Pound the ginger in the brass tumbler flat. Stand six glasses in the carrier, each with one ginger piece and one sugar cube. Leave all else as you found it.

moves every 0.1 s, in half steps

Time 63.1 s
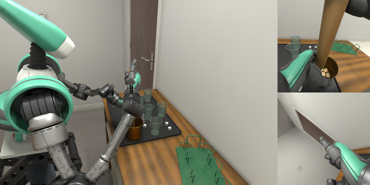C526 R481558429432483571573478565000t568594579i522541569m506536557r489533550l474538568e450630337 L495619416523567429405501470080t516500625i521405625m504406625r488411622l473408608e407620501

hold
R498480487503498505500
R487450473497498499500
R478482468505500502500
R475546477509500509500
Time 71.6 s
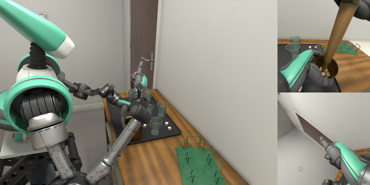C526 R488558421431483571573478565000t567595579i522541569m506536557r489533550l473538568e451629336 L495619416523567430405501470080t516500624i521404625m504406625r488411622l473408608e407620501

R479480475501500502500
R474542479508502507500 Lr500503500
R486556489509500509500
R495530498506498508500
hold
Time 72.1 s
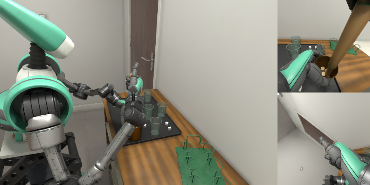C526 R483558417432480571573477564000t568594579i522541569m506536557r489533550l474538568e444632335 L495619416523567430405501469080t516500624i521404625m504406625r487411622l473408608e407620501

hold
hold
hold
R512460505498500505500l498500496e539480488
R514394511493500499500e600436473
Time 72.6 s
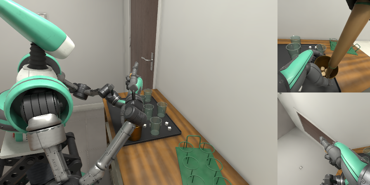C526 R483556418431484571573479565000t567595579i522541568m506536557r489533550l473538568e448630333 L495619415523567430405501470080t516500624i521405625m504406625r487411622l473408608e407620501

R513340514e630404479 Lt500464498
R510326520504500503500e625382483
R507348519504502505500e597384484 L500454500
R507414510e547428486 L503336501
R504470503502502504500 L500318500i500525501r501502500e582418500
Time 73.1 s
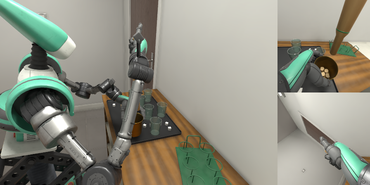C526 R486521422431483570572478566000t567595579i522541568m506536557r488533549l473537568e475605329 L496606416523567429405500469080t513501624i520406625m503406625r487411622l472408608e414615500

R501494497 L496502497e499490512
R499512498 L497662499e429560515
R499544503 L495644503e435556507
R499562503 L496554502
R497552499 L499510498t505463498i499524500r500503500
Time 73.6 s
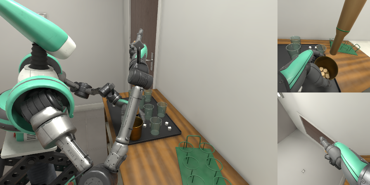C526 R486528422432482571573479565000t567595579i522541568m506536557r488533549l473537568e470611329 L495619416523567429405500470080t513501624i521406626m504407625r488411622l473408608e408618502

R497532499
R498514501
Lm500509500r500501500
hold
hold
